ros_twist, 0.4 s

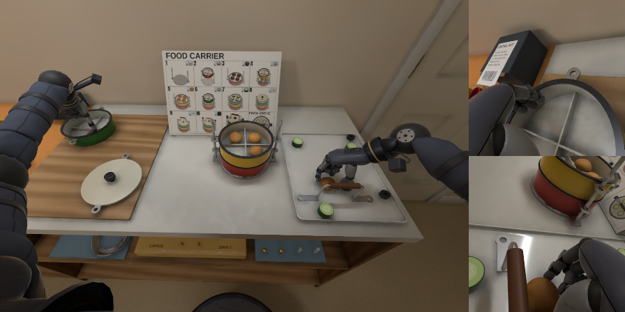R 520 -197 885, -21 7 -97, 33 94 0, 27, tips 15 18 124, 15 75 126, 6 43 74, -10 40 66, -21 40 59. L 596 689 919, 0 0 -100, -55 -83 0, 96, tips 15 15 121, 21 -109 122, 4 -109 124, -12 -110 120, -28 -107 100. Base. Head 12 48. Camera 127 16 1382, 66 14 -74, 21 -98 0

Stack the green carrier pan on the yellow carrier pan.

right_twist: {linear: {x: 0.000, y: 0.000, z: 0.000}, angular: {x: 0.00, y: 0.00, z: 0.00}}
right_gripper: {position: 0.009}
right_thumb: {thumb_x: 0.003, thumb_y: 0.020, thumb_z: -0.005}
right_index: {index_x: 0.005, index_y: -0.021, index_z: -0.005}
right_middle: {middle_x: 0.000, middle_y: 0.000, middle_z: -0.008}
right_ring: {ring_x: 0.000, ring_y: 0.000, ring_z: -0.006}
right_little: {little_x: 0.000, little_y: 0.000, little_z: -0.005}
left_twist: {linear: {x: -0.002, y: 0.001, z: -0.053}, angular: {x: 0.00, y: 0.00, z: 0.00}}
left_gripper: {position: 0.096}
left_thumb: {thumb_x: 0.000, thumb_y: 0.000, thumb_z: 0.000}
left_index: {index_x: 0.000, index_y: 0.000, index_z: 0.000}
left_middle: {middle_x: 0.000, middle_y: 0.000, middle_z: 0.000}
left_ring: {ring_x: 0.000, ring_y: 0.000, ring_z: 0.000}
left_little: {little_x: 0.000, little_y: 0.000, little_z: 0.000}
cmd_vel: {linear: {x: 0.000, y: 0.000}, angular: {z: 0.000}}
head: {pan: 0.00, tilt: 0.00}
